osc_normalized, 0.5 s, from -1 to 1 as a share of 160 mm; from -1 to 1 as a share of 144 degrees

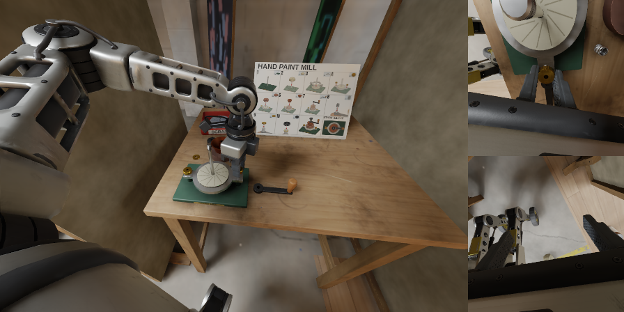R 269 -380 155, 0 0 -100, 0 -100 0, 110. L 400 152 85, -1 0 -100, 100 -1 -1, 23. Base. Head 25 42. Camera 116 35 413, 67 31 -67, 42 -91 0

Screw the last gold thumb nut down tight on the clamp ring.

[0.000, 0.000, 0.000, 0.000, 0.000, 0.000, -1.00, -0.005, -0.002, -0.036, -0.002, -0.005, 0.004, 0.80, 0.000, 0.000, 0.000, 0.000, 0.000]
